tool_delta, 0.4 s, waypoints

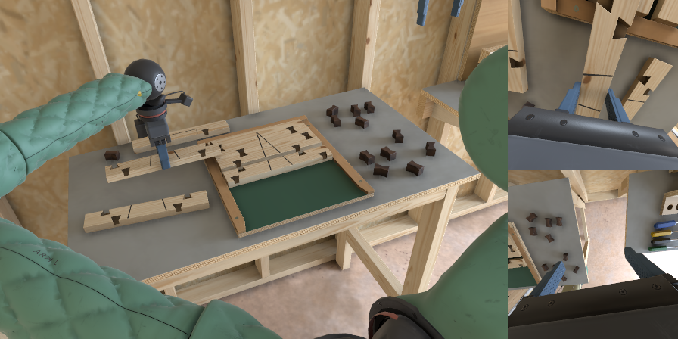R 465 362 1103, 0 100 0, 90 0 44, 110. L -261 573 818, -1 100 0, 34 0 -94, 44. Camera 641, -4 61 79, 100 6 0

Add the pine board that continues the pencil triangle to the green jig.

R501499500500500500500 L630572499500501500490
